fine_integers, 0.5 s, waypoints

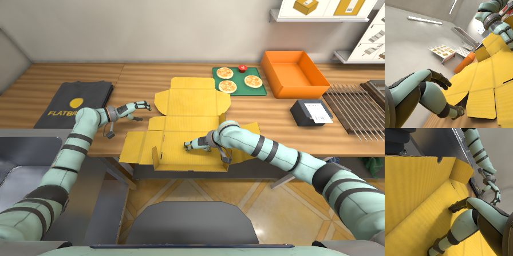R 393 -24 832, 21 1 -98, 7 100 3, 81, tips 13 -11 103, 17 86 105, 4 91 105. L 535 212 900, 33 -53 -78, -42 66 -62, 51, tips 13 -8 104, 17 -71 105, 4 -71 105. Base. Head 0 52. Camera 95 0 1426, 57 0 -82, 0 -100 0
39341,-2432,83198,1100,29262,320,8060,1290,-1131,10296,1743,8650,10494,369,9064,10512,53452,21160,90019,-7806,26953,-9393,5060,1298,-782,10433,1741,-7063,10512,385,-7141,10504,0,0,0,-21,9061

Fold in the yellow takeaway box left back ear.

39360,-2512,81906,1178,29320,478,7178,2196,1072,10697,1801,7436,10751,370,8962,10581,56034,21568,88739,-9090,25766,-9909,5084,1298,-726,10430,1741,-7070,10509,383,-7115,10502,4,1,0,-23,9058
